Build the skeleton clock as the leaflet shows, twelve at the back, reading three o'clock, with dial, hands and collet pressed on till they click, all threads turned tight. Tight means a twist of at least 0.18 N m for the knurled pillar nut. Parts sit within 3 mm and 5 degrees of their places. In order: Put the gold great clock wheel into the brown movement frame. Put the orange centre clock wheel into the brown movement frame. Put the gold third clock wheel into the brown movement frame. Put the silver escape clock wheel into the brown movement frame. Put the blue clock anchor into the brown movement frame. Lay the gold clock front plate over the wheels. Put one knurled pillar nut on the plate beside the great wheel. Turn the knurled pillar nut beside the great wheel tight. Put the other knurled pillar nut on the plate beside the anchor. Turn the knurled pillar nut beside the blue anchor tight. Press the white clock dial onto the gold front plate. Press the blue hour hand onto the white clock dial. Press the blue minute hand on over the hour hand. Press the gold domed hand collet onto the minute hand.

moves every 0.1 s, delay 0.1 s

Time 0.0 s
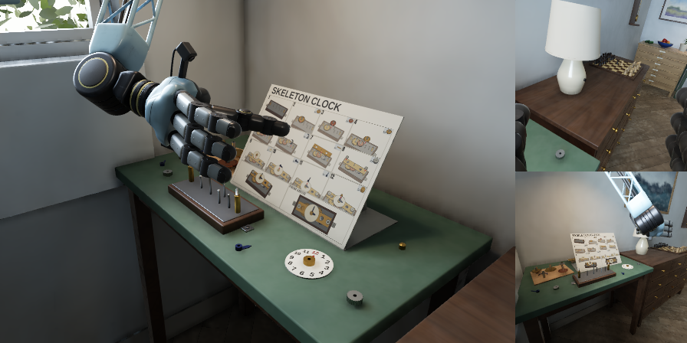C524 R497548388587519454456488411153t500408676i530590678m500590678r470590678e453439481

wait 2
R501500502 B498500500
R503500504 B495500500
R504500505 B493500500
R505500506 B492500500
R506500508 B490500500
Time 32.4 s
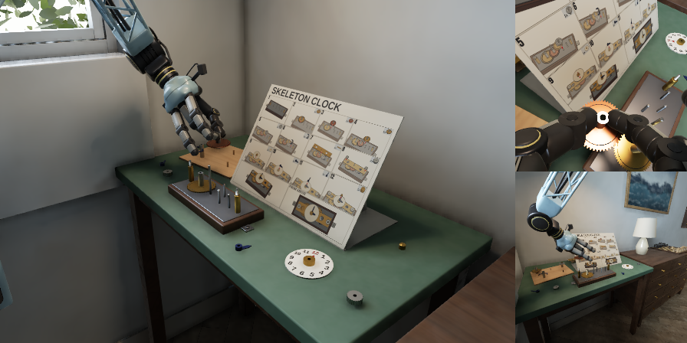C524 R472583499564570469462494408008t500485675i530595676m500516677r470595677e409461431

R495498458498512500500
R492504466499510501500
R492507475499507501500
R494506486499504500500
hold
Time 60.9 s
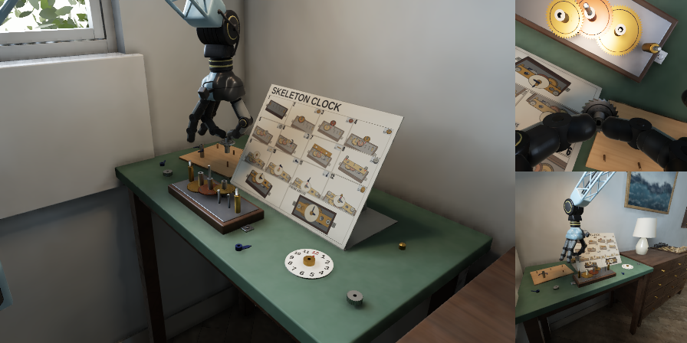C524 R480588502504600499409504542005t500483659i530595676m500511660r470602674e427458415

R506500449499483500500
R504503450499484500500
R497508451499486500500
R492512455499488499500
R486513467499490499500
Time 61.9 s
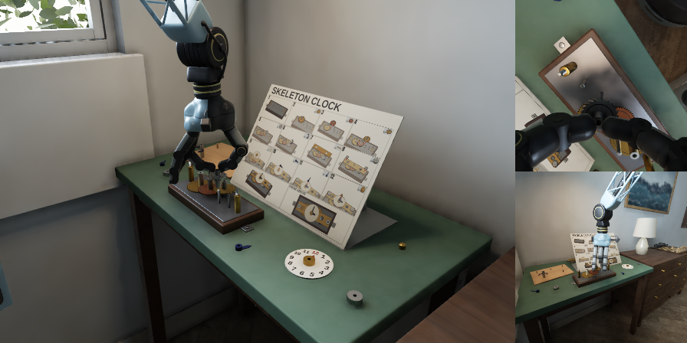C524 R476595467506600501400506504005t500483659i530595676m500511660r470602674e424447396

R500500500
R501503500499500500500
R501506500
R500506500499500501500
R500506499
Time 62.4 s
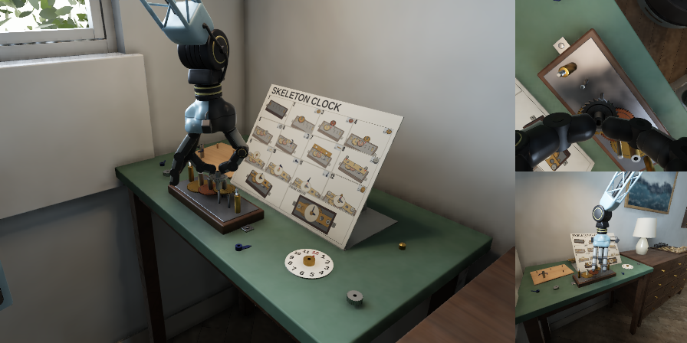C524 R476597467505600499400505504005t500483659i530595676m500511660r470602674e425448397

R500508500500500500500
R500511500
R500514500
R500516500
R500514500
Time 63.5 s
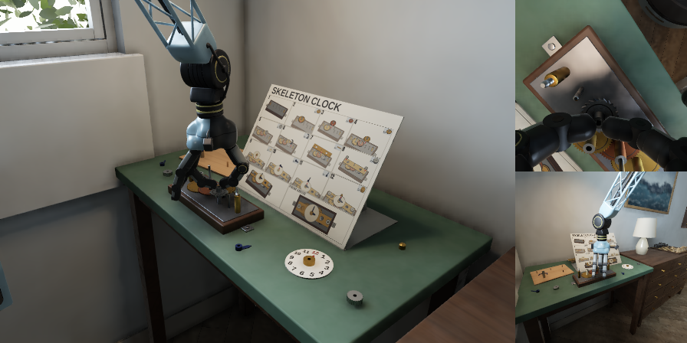C524 R476606467505600499400505504005t500483659i530595676m500511660r470602674e429452401

Rt500502499m500497499r500502499
R500499500t500499500m500501500r500501500
Rr500499500
Rt500498500
Rm500502500r500497502
Rt500497500i500510495m500505500r500505497
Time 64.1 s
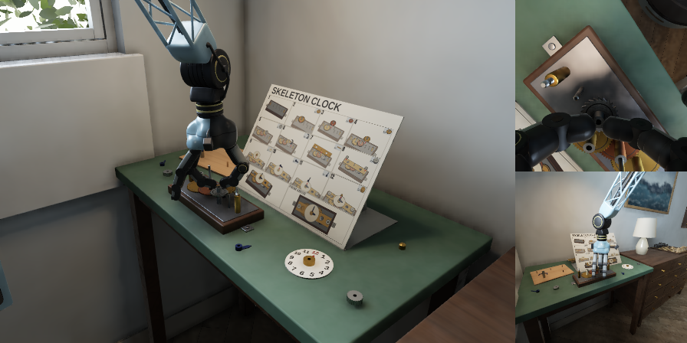C524 R476606467505600499400505504007t500481659i530595676m500512660r470601674e429452401

Rt500495500i500519489m500508500r500515490
Rt500492500i500518490m500510500r500518487
Rt500495499i500514491
Ri500510493r500507495
Ri500509493r500505495
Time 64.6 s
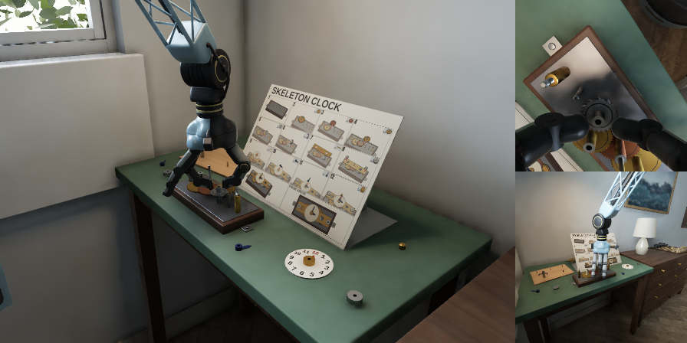C524 R476606467505600499400505504025t500475658i530616664m500522660r470619662e429452401

Ri500507494r500505495
hold
Rr500504497
hold
R500498500
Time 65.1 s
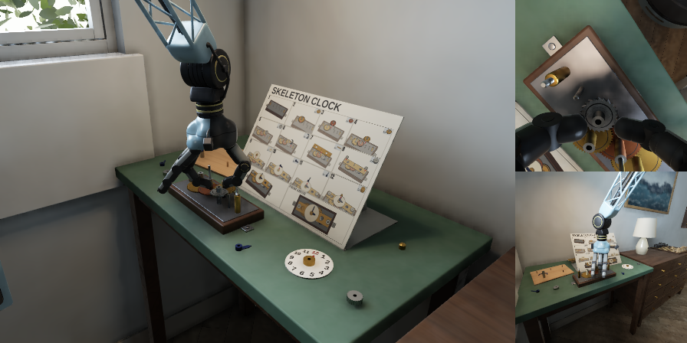C524 R476606467505600499400505504026t500474658i530624657m500523661r470625657e429452401

R500491500
R498484501500501500500
R491480509500506500500
R484479520500513500500e481493508
R480479531500520501500e479496515
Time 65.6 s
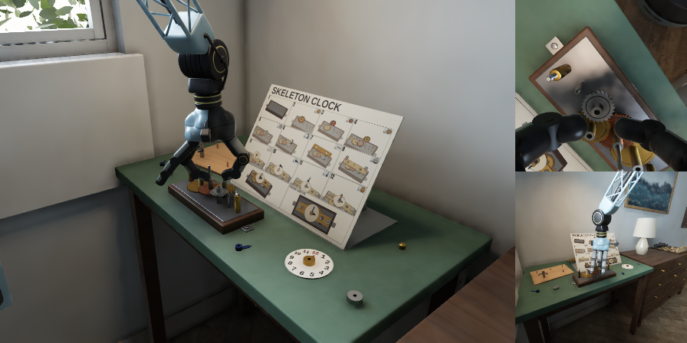C524 R474599470505600499401505510026t500474658i530624657m500523660r470625657e424449401

R479480538500524501500e482501519
R483484543500527501500e488506524
R488488547500528500500
R493493548500529500500
R496496547501529501500
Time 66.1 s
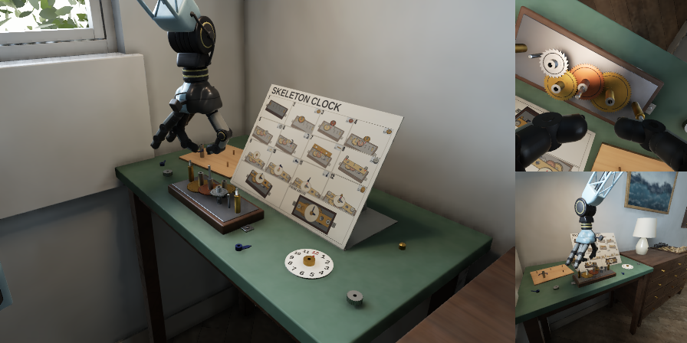C524 R465590492503600497417504555026t500474658i530624657m500523661r470625657e417452414

R500499547501529501500
R502501546501529500500
R502504546501529500500
R502505545501529500500
R502507546501529500500
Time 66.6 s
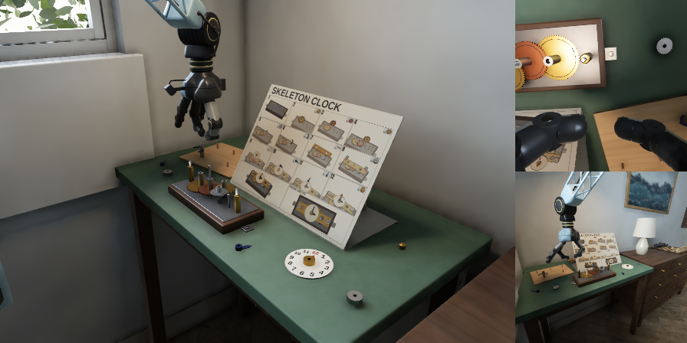C524 R465590517500600497459503591026t500474658i530624657m500523660r470625657e417465432

R500509547502529499500
R496512547502529499500
R493514546502528499500
R488516545502527499500
R484516542502524499500
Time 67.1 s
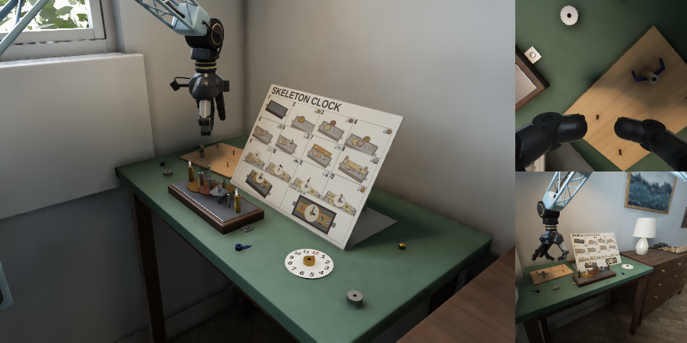C524 R463596542499600499512501599026t500474658i530624657m500523661r470625657e413482450

R483515535501520500500
R486513526501515500500
R491508514501508500500
hold
R500499500
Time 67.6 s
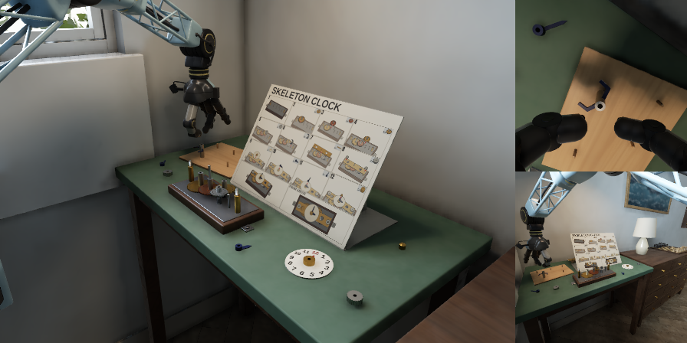C524 R456602556499600499540501592026t500474658i530624657m500523661r470625657e410492459

hold
R500501500
R500508500501500499500
R499515499
R499516499
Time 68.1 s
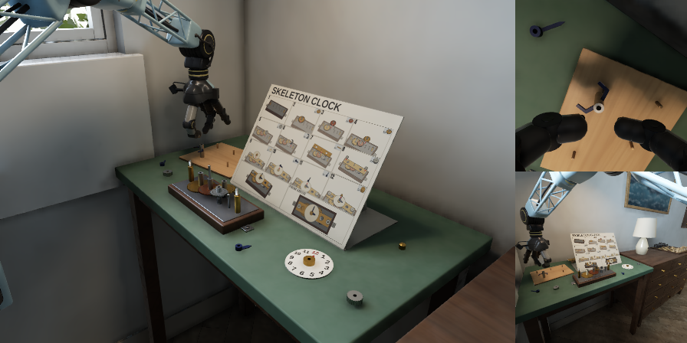C524 R456605556500600501539499592026t500474658i530624657m500523660r470625657e409493459

R500513500
R500511500
R500509500
R500505500
hold
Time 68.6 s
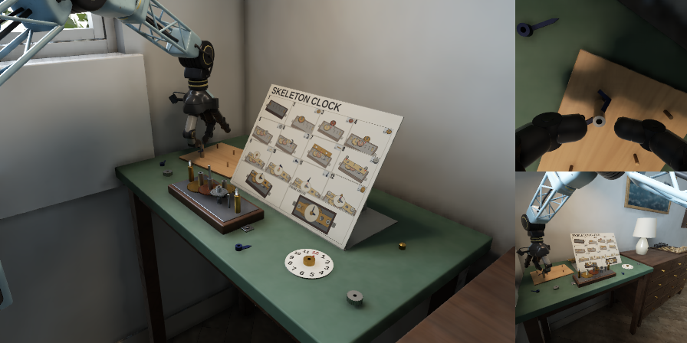C524 R456611556500600501539499592026t500474658i530624657m500523660r470625657e410495460

hold
Rt500502500m500498499
R500500499t500505500m500494499
Rm500495500
Rt500504500m500495500
R500500500t500503500m500495500
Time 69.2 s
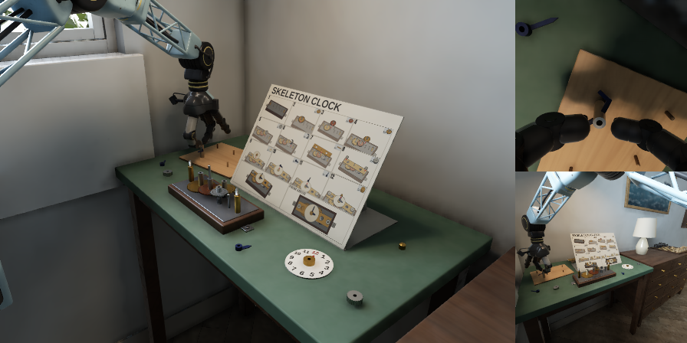C524 R456611556500600501539499592018t500478658i530624657m500519660r470625657e410495460

Rt500503500m500495500
Rt500504500m500495500
Rt500504500m500495500
Rt500504500m500495500
Rt500501500m500498500
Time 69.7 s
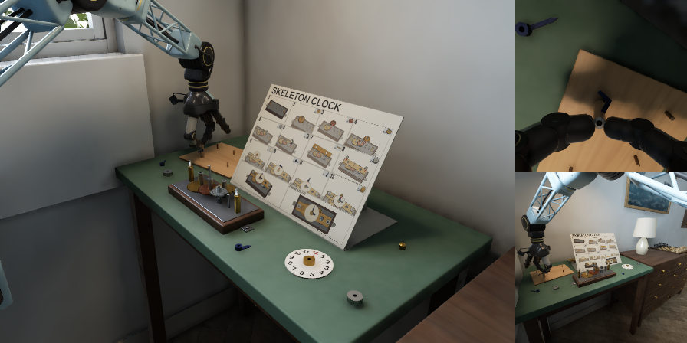C524 R456611556500600501539499592007t500482658i530624657m500512660r470625657e410495460

Rt500502498i500499502m500496497r500499501
Rt500505496i500495504m500492494r500495504
R500500500t500507496i500493506m500489493r500491507
R500497500t500507496i500492506r500492506
R500495500t500508496i500492506m500488494r500492506
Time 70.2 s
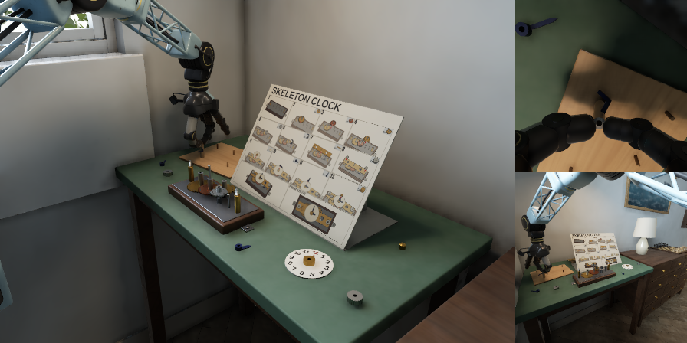C524 R456611556500600501539499592006t500482658i530619661m500512660r470618662e410495460

R500493500i500492506r500492505
R500493500i500492505r500492505
R500493500i500492505m500488493r500492505
R500493500i500492505r500492505
R500492500i500492505r500492505
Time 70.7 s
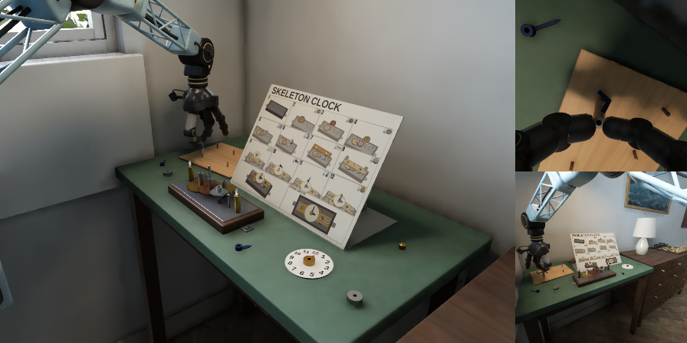C524 R456608556500600501539499592006t500482659i530607670m500512660r470606670e410493459

R500490500i500492504r500491504
R500486500i500492504r500493503
R500484500
R500489499
hold
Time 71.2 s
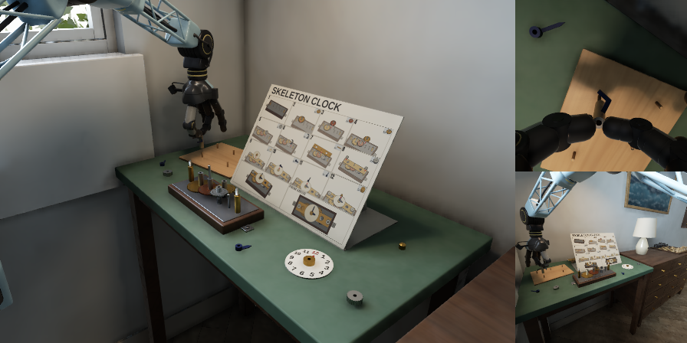C524 R455601556500600501539499592006t500482659i530596676m500512660r470596675e409490458

hold
hold
R499494488500503500500
R497489475500507500500
R495484463500511500500
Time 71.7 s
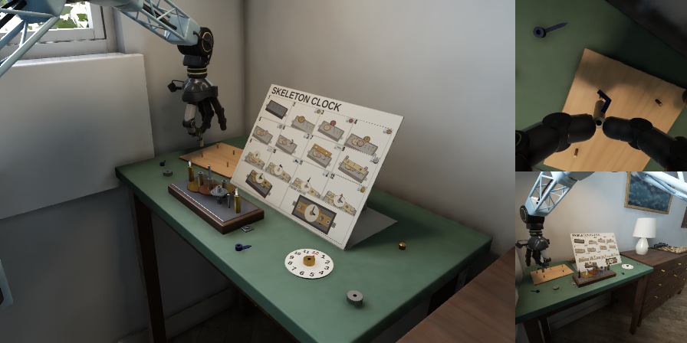C524 R455600553500600501542499591006t500482659i530595676m500512660r470596675e408485454

R495484456499514500500
R496485452499516500500e484462474
R497485449499517501500e484465473
R499486449499518501500e487468472
R501487450498519501500
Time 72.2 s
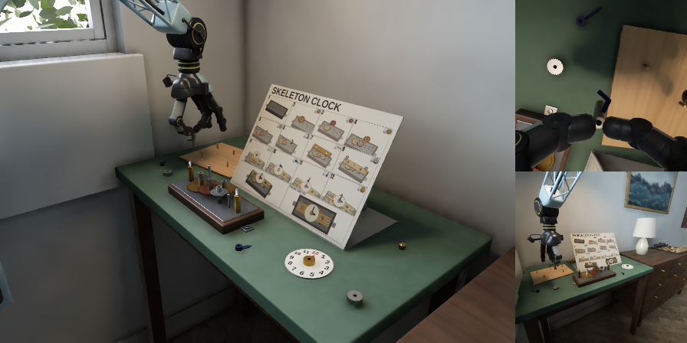C524 R453592528500600501566499575006t500482659i530595676m500512660r470596675e400465439

R504488450498520501500
R506488450499520501500
R510488449499520501500
R513488450499519501500
R516490452499519501500
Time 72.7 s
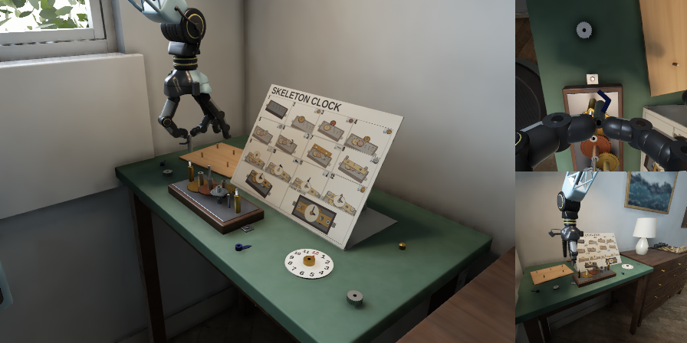C524 R456586501499600500589501546006t500482659i530595676m500512660r470596675e397452424

R520491454498519501500
R525492456498519501500
R529495459499518501500
R534499461500517501500
R537504465500515500500
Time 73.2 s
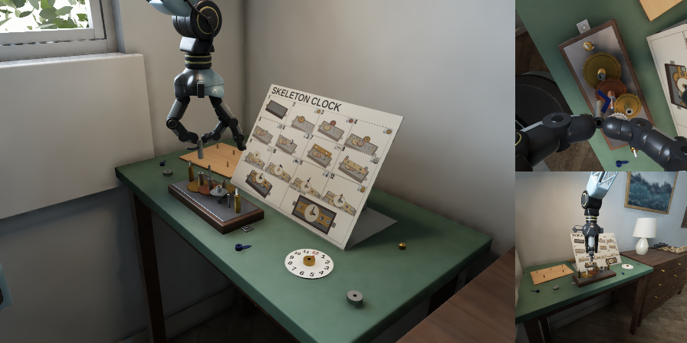C524 R469582477497600500599503513006t500482659i530595676m500512660r470596675e400447414

R535514469499513500500
R530522474499510500500
R518526479499505500500
R506524484
R500514492
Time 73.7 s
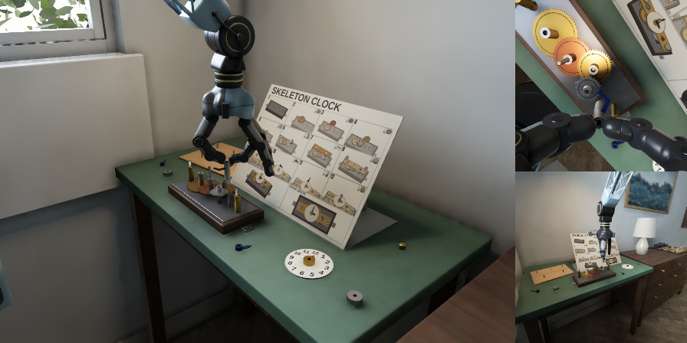C524 R484592463496600500600504495006t500482659i530595676m500512660r470596675e409450417

hold
hold
hold
R501503499501501500500
R502507499502502500500
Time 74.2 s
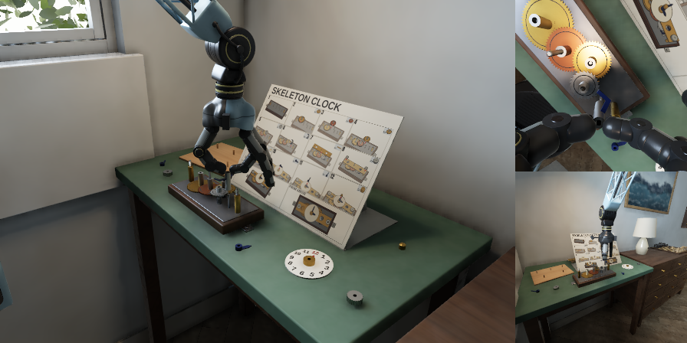C524 R484594461497600501600503495006t500482659i530595676m500512660r470596675e409451417

R502507499501502500500
R500505500
R499505500
R500506500
R500508500
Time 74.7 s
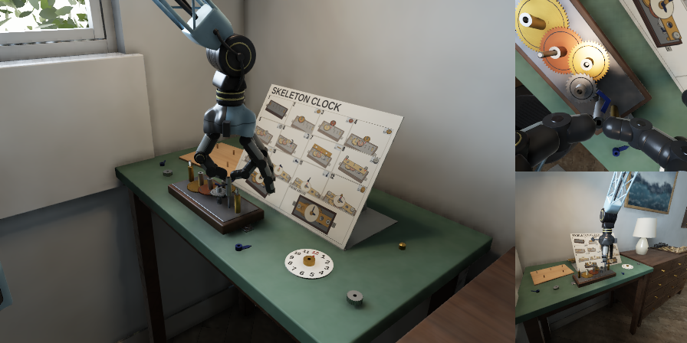C524 R484598461497600501600503493006t500482659i530595676m500512660r470596675e411452418

R500511500
R500514500
R500516500
R500513500
R500508499
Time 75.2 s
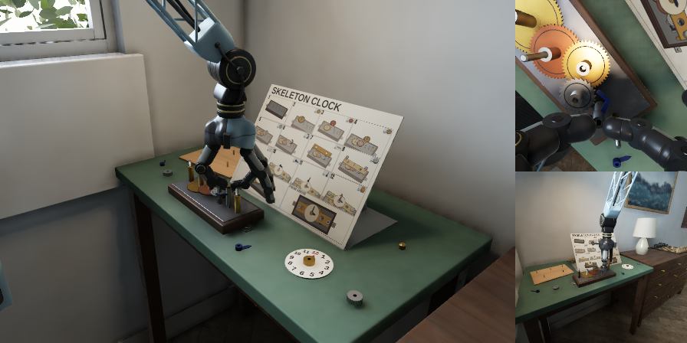C524 R484605461496600501600504493006t500482659i530595676m500512660r470596675e413455421

hold
R500501500
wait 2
Rt500504498m500494497
Rt500501500m500499500
Rt500499500m500501500
hold
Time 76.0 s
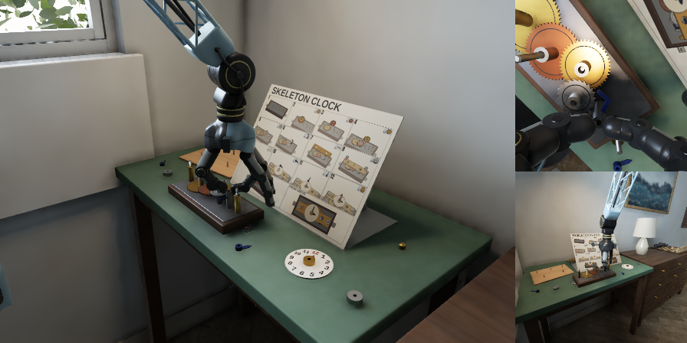C524 R484606461497600501600503493006t500482659i530595676m500512661r470596675e414455421

Rt500498500m500502500
Rt500497500i500505497m500504500r500505498
Rt500495500i500516491m500507500r500517491
Rt500493499i500517490m500509500r500520488
Ri500516490m500508500r500518488
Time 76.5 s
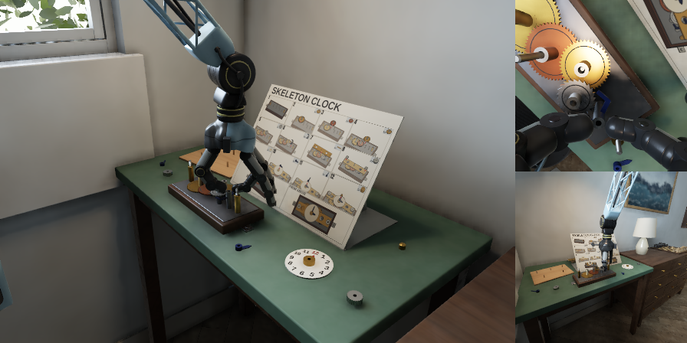C524 R484606461497600501600503493016t500478659i530605671m500517660r470607670e414455421

Rt500497499i500513491r500513490
Ri500510492r500508493
Ri500507494r500505496
R500499500i500505496
Rr500501499
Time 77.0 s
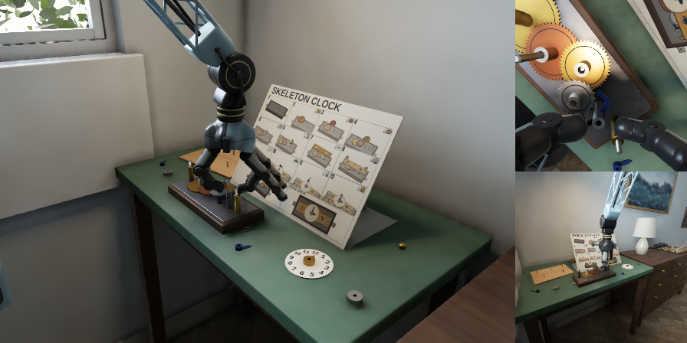C524 R484606461497600501600503493026t500474657i530623658m500524661r470624657e414455421

R500495500
R500490500
R500483500r500501499
R500477500e489491493
R500475500e488491492
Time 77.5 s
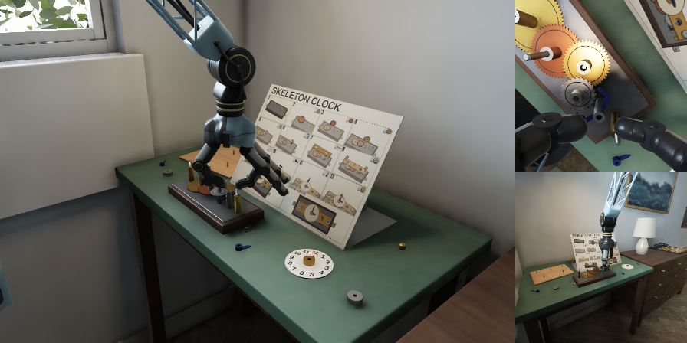C524 R484600461497600502600503493026t500474658i530625657m500524661r470624657e411452418

R500478500
R501485499
R500493500
hold
hold
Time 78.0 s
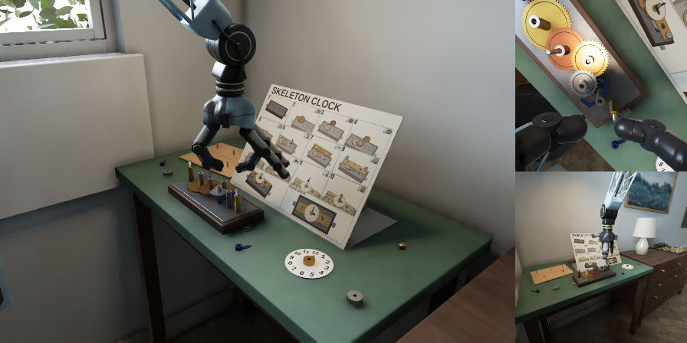C524 R484592461497600502600503493026t500474658i530625657m500524661r470624657e408450416

hold
hold
R499500498 B502500500
R497500496 B504500500
R496500495 B506500500
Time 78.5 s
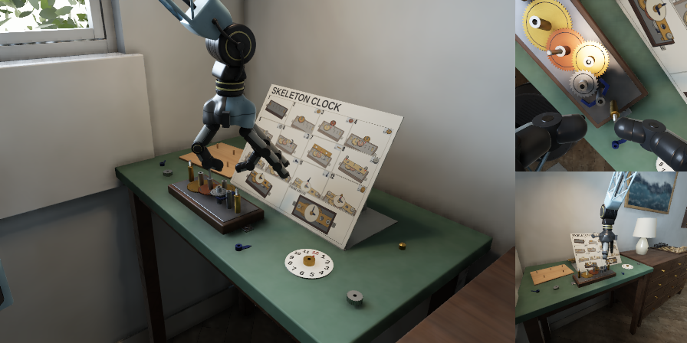C524 R484592461497600502600503493026t500474658i530625657m500524661r470624657e408450416

R495500494 B508500500
R494500492 B510500500
R493500490 B512500500
R492500489 B513500500
R491500489 B514500500
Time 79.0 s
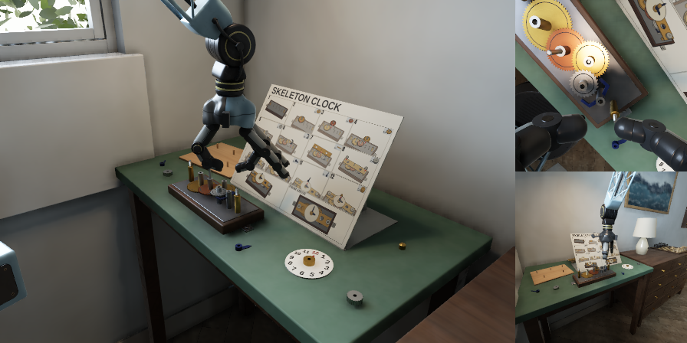C524 R484592461497600502600503493026t500474658i530625657m500524661r470624657e410447417

R491500488 B515500500
R491500487 B516500500
R491500487 B516500500
R491499487 B516500500
R491499488 B516500500
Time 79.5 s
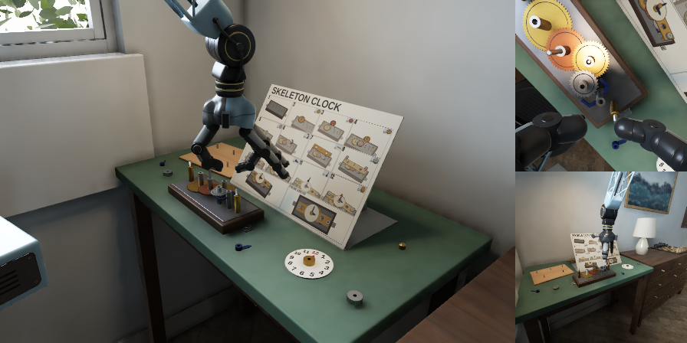C524 R484592461497600502600503493026t500474658i530625657m500524661r470624657e412444419

R491500488 B516500500
R492500489 B514500500
R492500489 B513500500
R493500491 B512500500
R494500493 B510500500
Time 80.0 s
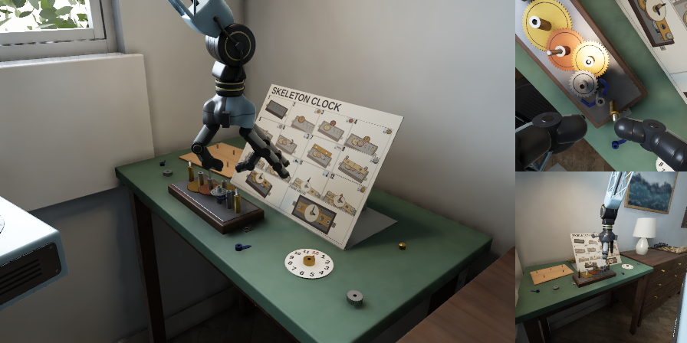C524 R484592461497600502600503493026t500474658i530625657m500524661r470624657e414441421

R495500494 B508500500
R496499494 B506500500
R498500497 B504500500
R499500498
hold
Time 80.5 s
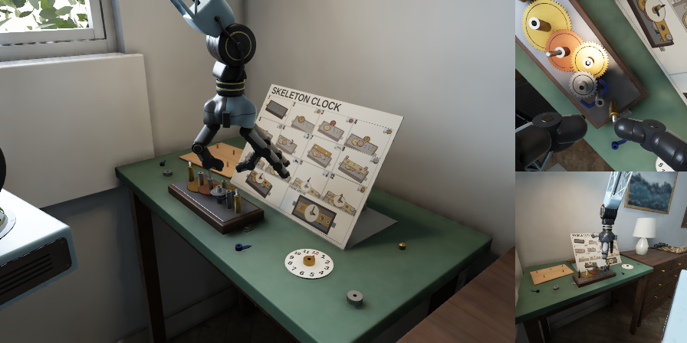C524 R484592461497600501600503493026t500474658i530625657m500524661r470624657e415441421

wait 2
Rt500499502i500499501m500501501r500499501
Rt500489511i500492506m500512510r500493506
Rt500468520i500484512m500536519r500481514
Rt500445517i500474517m500554516r500472518
Rt500449509i500474515m500547507r500474515
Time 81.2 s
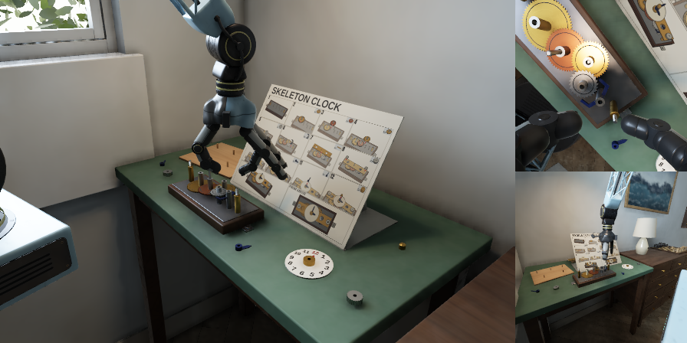C524 R484592461497600501600503493070t500455674i530613666m500548677r470612667e415441421

Rt500463499
Rt500482496m500514498
Rm500508498r500497501
hold
Rt500497498i500503498m500503498r500503498
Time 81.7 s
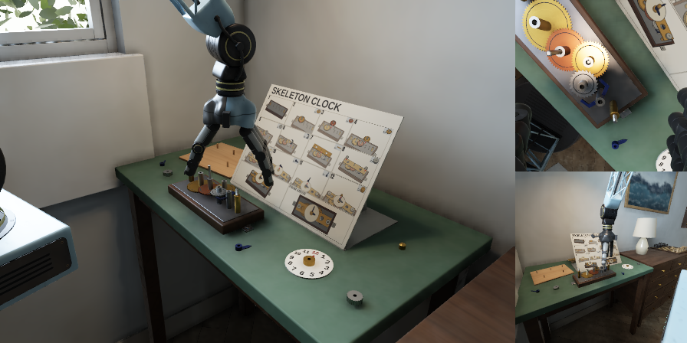C524 R484592461497600501600503493153t500409677i530591678m500590679r470591678e415441421

Rt500500499i500501499m500499500r500499500
Rt500511504i500500499
Ri500497501m500497501r500497501
Rt500512505i500497501r500497501
Rt500512504i500496501m500498500
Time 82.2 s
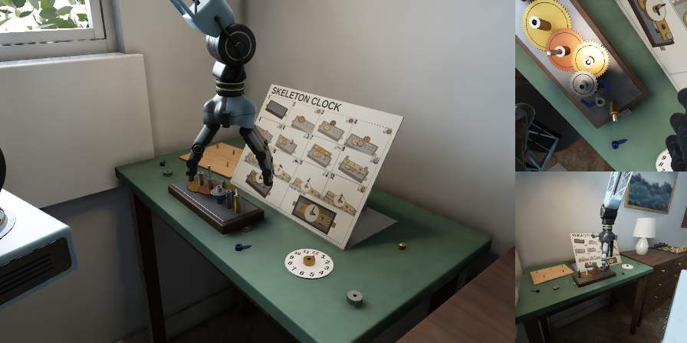C524 R484592461497600501600503493149t500416679i530591678m500589678r470590678e415441421

Rt500512504m500498501r500498501
Rt500512503i500497500m500498500r500498500
Rt500512503i500497500m500498500
Rt500512503i500497501r500499500
Rt500512502i500496501m500497500r500497500
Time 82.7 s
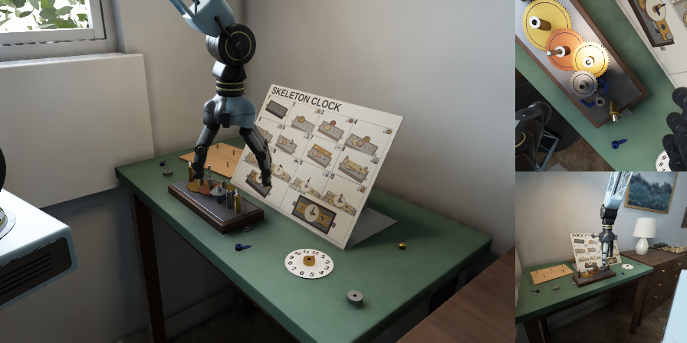C524 R484592461497600501600503493129t500433684i530585678m500585679r470586679e415441421

Rt500512502i500496501m500497501
Rt500509501m500496500r500497500
R499495502500499500500t500507501i500497501m500497501r500496501
R497484508500497500500t500505500i500497500m500497500r500496501
R492474517500494499500t500504500i500498500m500497501r500496501
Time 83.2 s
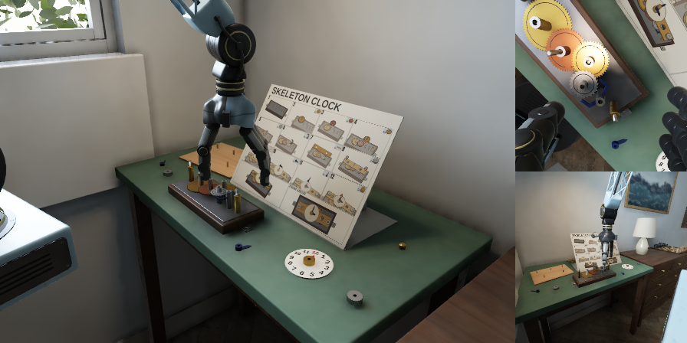C524 R484591462497600501600503494111t500446686i530580680m500580679r470581679e413440420

R484472527501491499500t500503500i500498500m500497500
R478476535501489499500t500503500i500498500m500497500r500498500
R475481540500488499500t500503500i500498500r500498500
R474487543500487499500i500498500m500497500r500498500
R475493545501487499500t500502500i500498500r500498500
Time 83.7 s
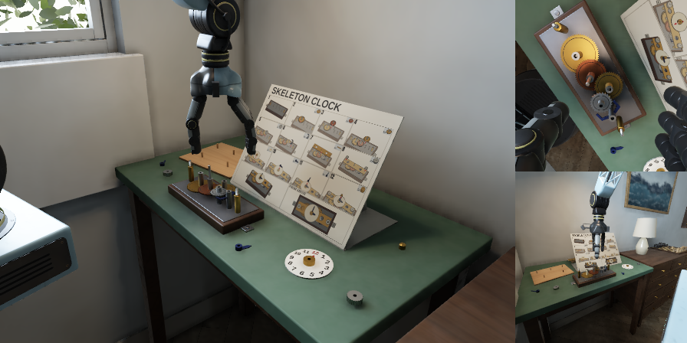C524 R474578479499600502599501513102t500451686i530577680m500576680r470577680e406437418

R478497546502487499500t500502500i500498500m500497500r500498500
R480500547502486499500i500498500m500497500r500498500
R484502549502486499500i500498500r500498500
R490504550502486499500t500502500i500498500m500497500r500498500
R497505551502486500500i500498500r500498500
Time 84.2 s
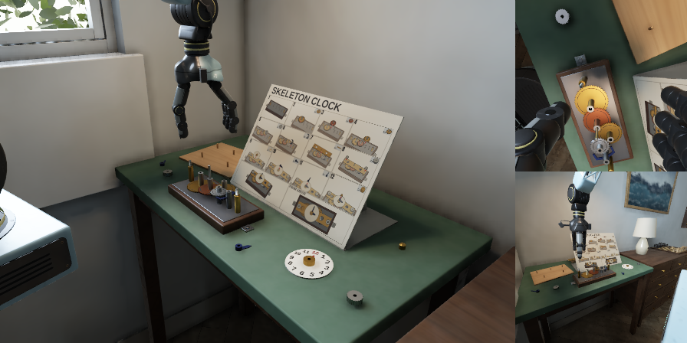C524 R463577505500600504593498538097t500452686i530573680m500572680r470574680e405442429

R505507550502487500500i500498500m500497500r500498500
R513508548502488499500i500498500r500498500
R521509546502489499500i500498500m500498500r500498500
R528510542502491500500i500498500m500498500r500498500
R535511537502494500500t500501500i500498500m500498500r500498500
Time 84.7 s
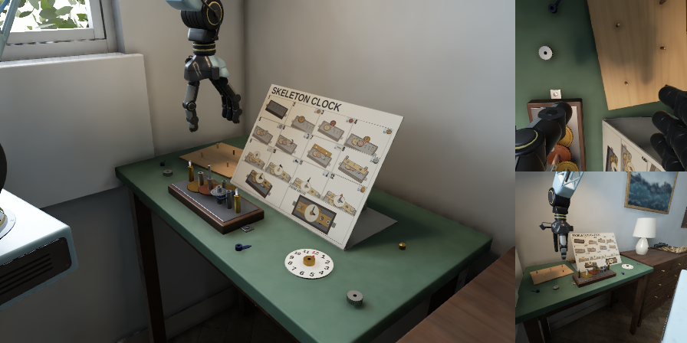C524 R468581531500600505581497558092t500453686i530571680m500569680r470571680e414454447

R539512533t500501500i500498500m500498500r500498500
R541513529t500501500i500498500m500498500r500498500e523531528
R544516526501500499500t500501499
R544518523i500498499m500498499r500498499
R544521519t500501499
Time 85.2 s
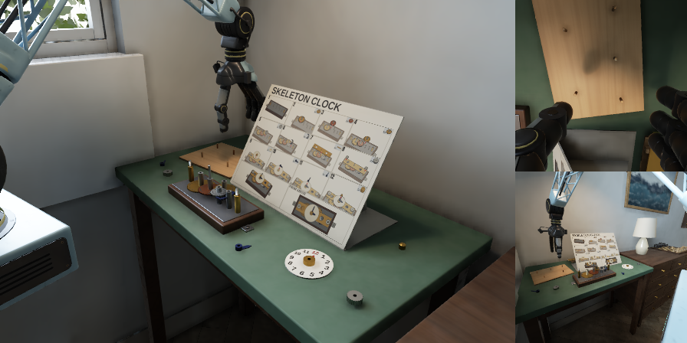C524 R489589548500600506579497562088t500455686i530568680m500566679r470569680e427472462

R542525516t500503499i500498499m500498499r500498499
R537528514t500504499i500497500m500497500r500497500
R527529511t500504499i500496500m500497500r500496500
R517524507t500504499m500497500
R509513502t500505499i500497500r500497500
